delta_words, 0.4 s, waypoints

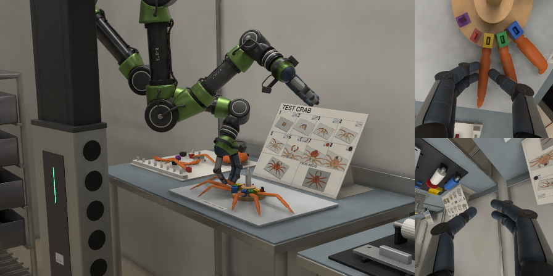R 295 207 1681, 71 71 -6, 2 6 100, 25, tips 0 -21 145, 12 20 147, -12 21 147. L 59 508 1947, 5 100 -4, -76 1 -65, 13, tips 0 16 145, 12 -15 147, -12 -15 147. Base. Camera 1436, 0 18 98, 100 2 0

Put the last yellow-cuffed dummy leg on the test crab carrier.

R right 0t500500499i500500500m500500500 L down 1 tipaway 0 open 8t500503500i500495500m500496500 B500500500
